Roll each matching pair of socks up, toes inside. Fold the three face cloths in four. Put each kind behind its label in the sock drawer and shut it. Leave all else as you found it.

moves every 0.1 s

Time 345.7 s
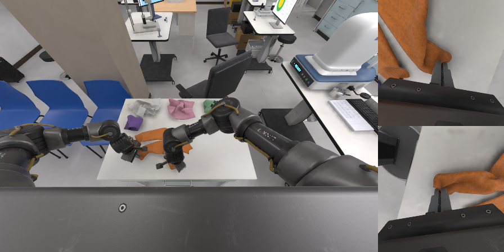C558 R486689302497600504436494576003e538591320 L426689314501600505474505404003e373593292

hold
L500502501
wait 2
R502496501 L499497501500503500500
R504490501500499501500 L498490501501506499500
R507482502501499502500 L496482502501510499500
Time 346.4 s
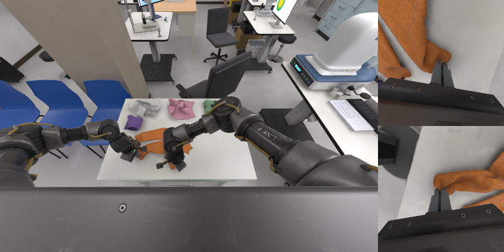C558 R486687302496600505435494576003e539590321 L426687315502600506470506405003e372592291

R510476502502499502500 L495476502502512499500
R511472502502498502500 L494472504503515499500
R511471503502498502500 L494471505503516498500
R511470506503497502500 L494470509503517497500
R511469509503497502500 L494470510503517497500
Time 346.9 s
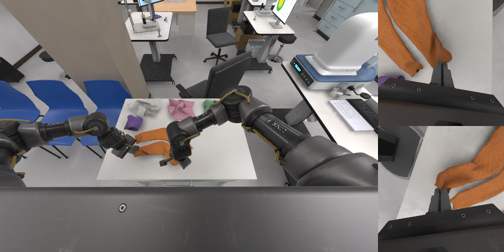C558 R491674303492599508433488574003e545582326 L423674317506599509448511415003e366583289

R511470511503496503500 L494470512503518497500
R510472512503497503500e516475511 L494471514503517497500
R510475513503496503500 L494474516503517497500
R509479514503496502500 L496479517503517497500
R509487515502497502500 L497487518503516497500
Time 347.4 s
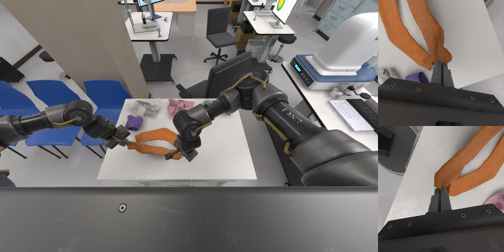C558 R496661310487598513429481568003e553571331 L420661324514598512426518435003e360574286

R508492517502497503500 L498493519503515498500
R508497518502497503500 L499497521503513498500
R508499520503498503500 L501498523503512498500
R507500523503498502500 L503500525503511498500
R506500525502498502500 L504500527504510498500
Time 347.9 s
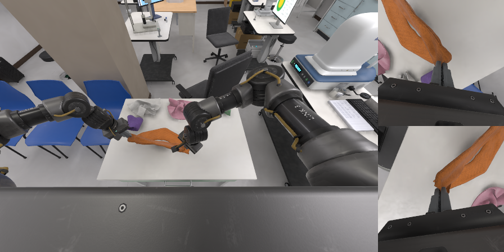C558 R500659319482597516428476565003e563569333 L420659335521597512414524454003e361573288

R505500527502498503500 L504500529504510498500e508498513
R505501529502498503500 L505500531503510498500
R505500531503498503500 L506500533503510498500
R504500532502498502500 L507500533503510498500
R503500527502499502500e511496500 L506500528503508498500
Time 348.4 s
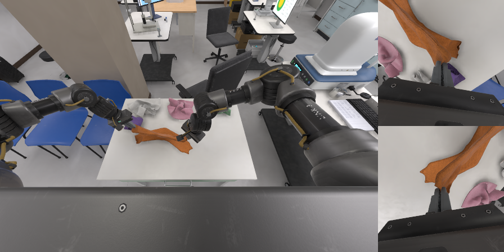C558 R502659334477596518426471561003e573569333 L422659350526596513409529471003e367573296

R501500521502499502500 L505500521502506499500
R501500511 L503500511502503499500
L501500504
hold
R500499499
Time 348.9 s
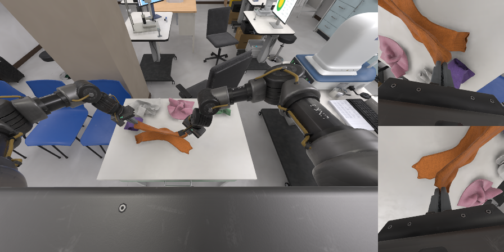C558 R502659339476595520426469560003e575568333 L423659356528595514408531477003e370573299

hold
hold
R500500500
hold
hold
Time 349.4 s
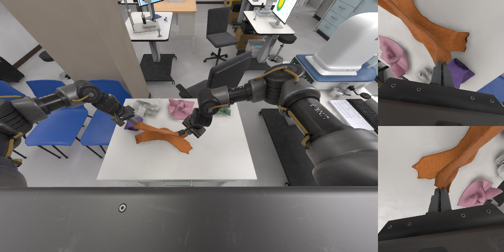C558 R502659339476595520426469560003e575568333 L423659356528595514408531477003e370573299

hold
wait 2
R502503505 L501503502
R504507509 L502507505
R505513513501500501500 L503512507500501501500
R505517512502500502500 L502516506
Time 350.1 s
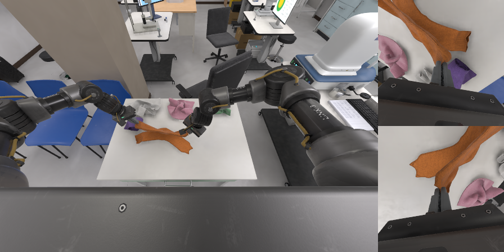C558 R503661342475595520426468560003e577570333 L424661358528595514408531477003e372575300

R503519506503500503500 L501519501
R500519497503500503500 L499520494500500500500
R497519488503500504500 L497519489
R497520484503500503500 L495520484
R497520483503500503500 L496519484
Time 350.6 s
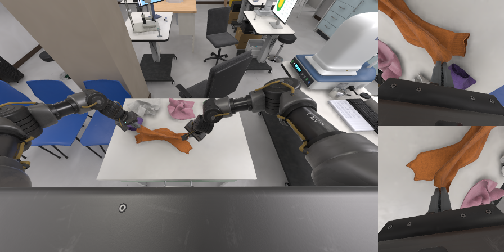C558 R503671340471593524428462558003e580579330 L423671355528595514408530477003e372580299

R497520484502500503500 L497519484
R497520485502500504500 L497519485
R497520485502500503500e503518492 L497519485
R497519485503500503500e501516493 L497518485
R496518485503500503500e501517492 L497517486
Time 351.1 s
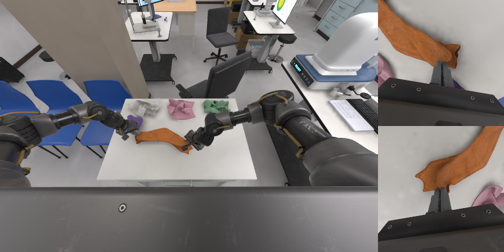C558 R502681333466590528430456557003e581589326 L422681347528595514408530477003e370585294

R497515487 L497515487
R498510491501500502500 L498510491
R500506495 L499506495
hold
hold
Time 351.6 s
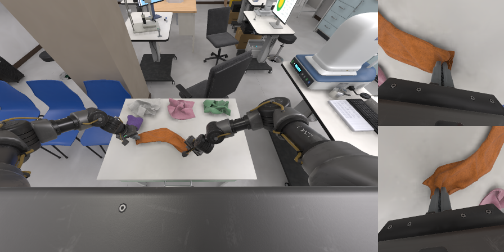C558 R501686329464589529432453556003e582594324 L421685343528595514408530477003e370587292

hold
hold
R503501497 L503502499
R508502494500500500522 L504503499500500500522
R512500491 L499501498
R513495491500500500534 L492497497500500500531
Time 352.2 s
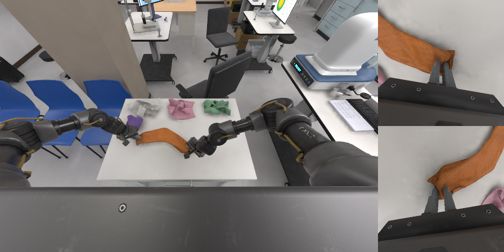C558 R504686326464589529431454556021e585594323 L421686343528595514408530477015e370587291

R512490491498499499500 L491492497
R512486492495498499517 L495487498500500500515
R512483494493498499500 L499481500
R513481495493498498505 L502477501500500500503
R511483496494498498500 L503477501
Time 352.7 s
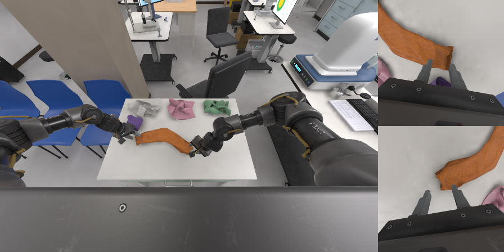C558 R510678323465591520429460558050e590588325 L419678342528595514408531477041e367583290

R508486498496498499500 L502481500
R504492498497499499500 L501489500
R501496500
L500500500
hold
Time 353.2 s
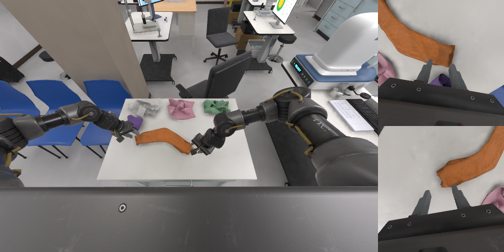C558 R512675323466593517428463558050e591584326 L420674342528595514408531477041e366581290

hold
R503499500499500500500 L504498500499497499500
R506498501498499500505 L507496500498492499500
R510498504496499500500 L512494500498487499500
R513498506494499500509e510489501 L516493500497483499500
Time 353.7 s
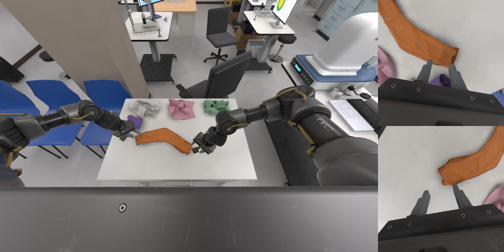C558 R514675323466593514427465559055e593583326 L422673343528595515411531468041e366581290

R513497507493499500500 L520492500496481498500
R513497507493498499504 L521493499496481498500e507501508
R512498507493498499500 L521494499496481498500
R511498508494499499503 L521494498496481498500
R510499508494499499500 L522495498496481498500
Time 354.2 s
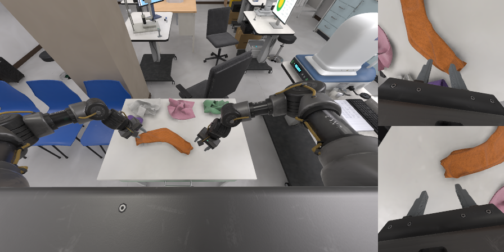C558 R520674327467594502425473561066e597578327 L433669342525595517429531436041e369583294

R510499509494499499504 L523496498497481498500
R509499509493499500500 L524497498497481498500
R508499509493499500504 L525498497496481498500
R506500510493499500500 L526499497496481498500
R506501512494499500504 L528500496497481497500
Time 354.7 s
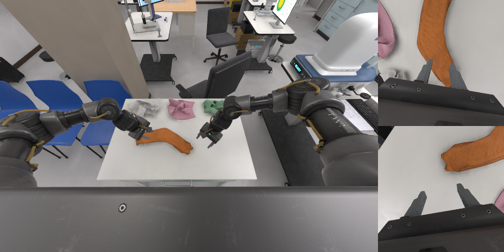C558 R524674332468594491424480562074e597575327 L444668341523595519452529417041e376587299

R505501514494499500500 L529500496497481497500
R505501515494499500503 L531500495497481497500
R504502516494499501500 L533500494497481498500
R505503517494499501504 L534500493497481498500e527509517
R504503516493499500500 L533499493497481497500e528508516
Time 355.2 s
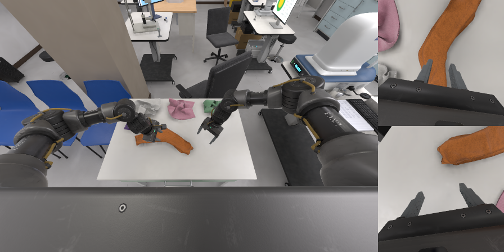C558 R526675340467592479423487562085e594575328 L461668339521595522486525404041e387592306

R503503516493500500504 L533499493497481497500e529508515
R501503514494500500500 L532500492497481497500e531509514
R501503513494499500504 L531500492498481497503e532503516
R500503512495499500500 L530500493498480497500e531498517
R499502511496500500503 L529501493498480497500e531495517
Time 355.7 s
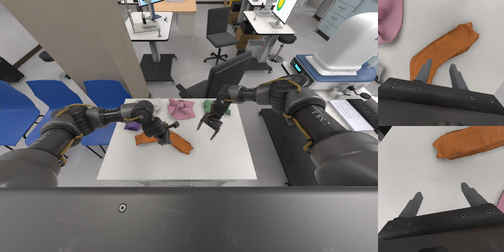C558 R527676347467589469422493563097e585576330 L477668335518595525520521404044e402594314

R499503510497500500500 L528503492497481496500e531496515
R498503509498500500504 L527504492498481496500e530497513
R497502509498500500500 L527506492498481496500e531501510
R497502509497500499504 L526508492498481496500e532503507
R496503508 L525509492498481496500e531507504
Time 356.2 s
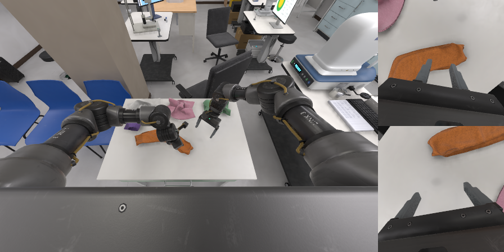C558 R525677352468588465422497563104e576577331 L490671331516595527551515416044e417594320

R495502507498500499504 L525509491498481496500e532505504
R495503506497500500500 L524511490498481496500e533503503
R494502506497500500500 L524511491498481496500e532501503
R494502504 L519509493499485497500e526502501
R495500503499500500500 L513506495499489498500
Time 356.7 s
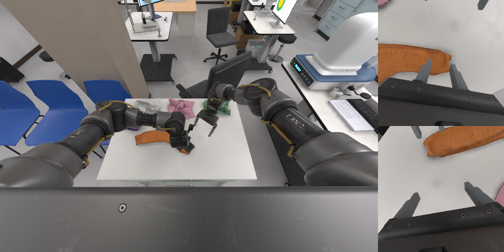C558 R523678354468587462422499563108e565580330 L501676328514595529575509434044e432596321

R497500502 L507503497
L503502498
L500500499500499500500
hold
L500500500500500500500
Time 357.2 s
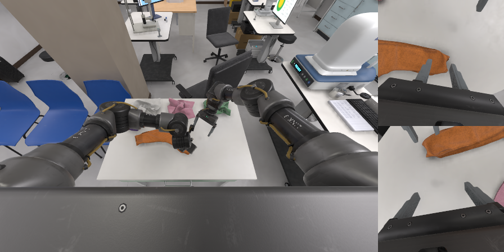C558 R522678355468586461422499563108e563580330 L503677327513595529578509437044e435597321

L501502500
L501504499
L502508499499500502500
L503512499498500503500
L504514499498500503500
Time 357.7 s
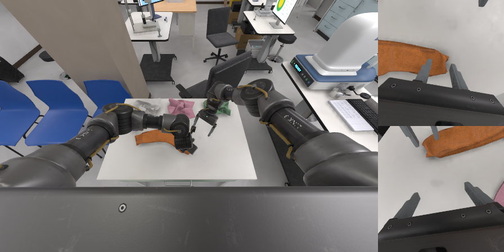C558 R522678355468586461422499563108e563580330 L504680327511595528577509437044e437598320

L504514499498499503500
L503513499
L502511498499500502500
L501507499
hold
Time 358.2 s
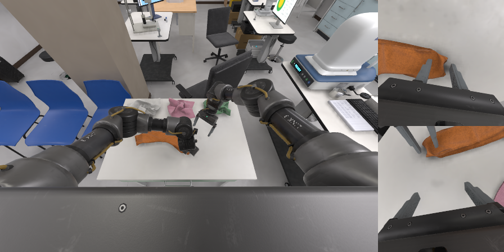C558 R522678355468586461422499563108e563580330 L505686326507596525577511437044e441601318

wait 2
L500501500
L500503500
L500505499
L500505500
L500505500
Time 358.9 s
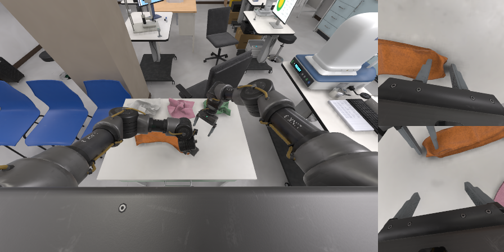C558 R522678355468586461422499563108e563580330 L505687326507596526577511437044e441602318

L500505500
L500504499
L500500500
hold
hold
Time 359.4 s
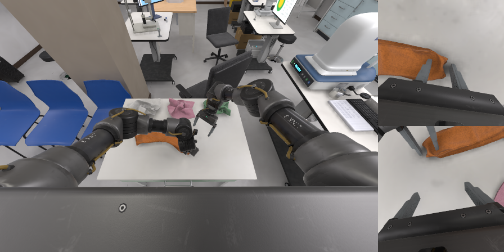C558 R522678355468586461422499563108e563580330 L505688326508596525577510437043e441602318

hold
hold
hold
L499500499500500500497
L499501499499499500500
L498502500499499499494
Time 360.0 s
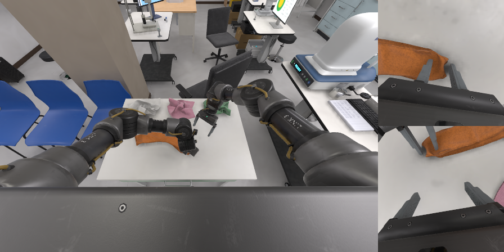C558 R522678355468586461422499563108e563580330 L505688326507597525577510437037e441602318

hold
L498502501500500501495
L497502502501500502500
L497502503502500503494
L496502503
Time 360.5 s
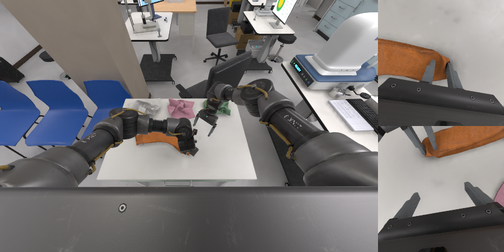C558 R522678355468586461422499563108e563580330 L504688327506596526577512438028e441602318

L496502503502500503495
L495502504503500503500
L496502504504500504494
L495502504504500505500
L496501504504500505494
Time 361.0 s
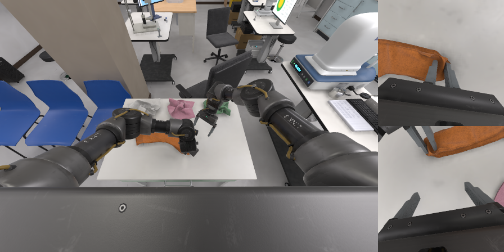C558 R522678355468586461422499563108e563580330 L503688328501595530576519438013e444602318

L495502505505500506500
L496501504505500506494
L496501504506500507493
L497501503505500506500
L499501501503500504500
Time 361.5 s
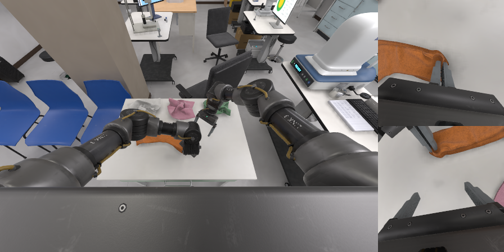C558 R522678355468586461422499563108e563580330 L501688329492593537574530440004e450603317

hold
hold
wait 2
L499502501
hold
hold
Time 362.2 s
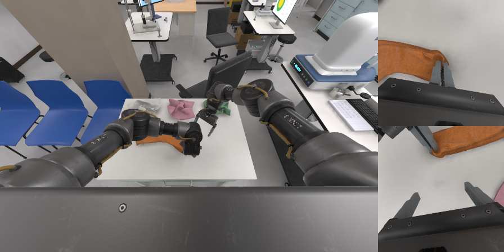C558 R522678355468586461422499563108e563580330 L501688329491592537574531440004e452603317

L500499501500500499500
L499497501499500498500e497493505
L500495501497500495500e489487510
L500492500494500492500e479486511
L499491500492500490500e469490509
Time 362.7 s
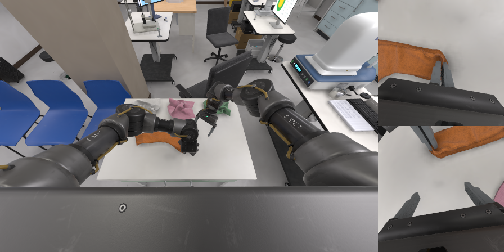C558 R522678355468586461422499563108e563580330 L501686329498595533576522439004e447599319

L498490500492501489500e465492507
L497491502492501489500e463495504
L498492502492500489500e463501499
L497493502492500489500
L497493502493500489500
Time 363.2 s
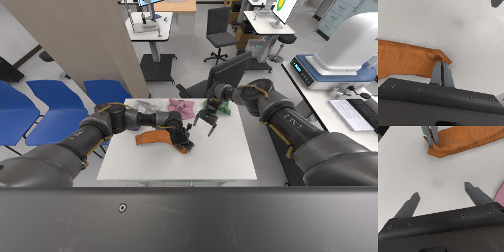C558 R522678355468586461422499563108e563580330 L500682330515597521578502437004e431597320

L496493504493500489500
L495494504492500489500
L494494505492500489500
L494495505492500490500
L495496505494500491500
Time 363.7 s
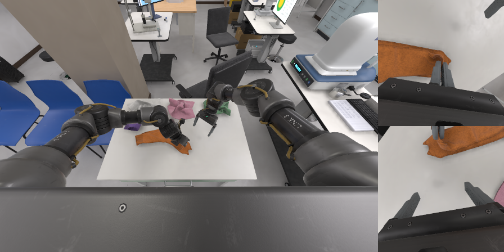C558 R522678355468586461422499563108e563580330 L497679332533594508576478439004e416597318

L496497504496500493500
L497498502497500496500
hold
hold
hold
